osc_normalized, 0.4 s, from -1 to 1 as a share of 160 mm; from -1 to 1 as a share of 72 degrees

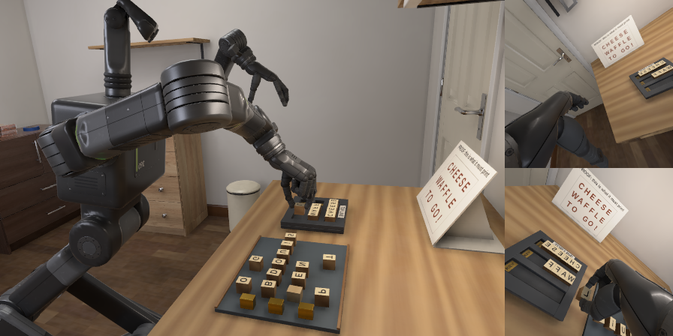R 498 -44 76, -1 -1 -100, 99 -16 -1, 11, tips 15 29 124, 15 64 126, 6 45 64, -10 42 57, -22 42 51. L 390 320 282, 0 0 -100, -100 0 0, 96, tips 15 12 123, 21 -106 124, 4 -106 125, -13 -107 122, -28 -104 102. Base. Camera 508 -850 406, -14 95 -28, 99 14 -5

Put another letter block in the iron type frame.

[0.201, 0.473, -0.015, 0.001, -0.004, -0.008, 1.00, -0.001, -0.015, 0.006, -0.001, 0.014, 0.002, 0.000, -0.006, 0.034, 0.001, -0.004, 0.024, 0.000, -0.010, 0.027, 0.000, 0.000, 0.000, 0.000, 0.000, 0.000, -1.00, 0.000, 0.000, 0.000, 0.000, 0.000, 0.000, 0.000, 0.000, 0.000, 0.000, 0.000, 0.000, 0.000, 0.000, 0.000, 0.000, 0.000, 0.000]
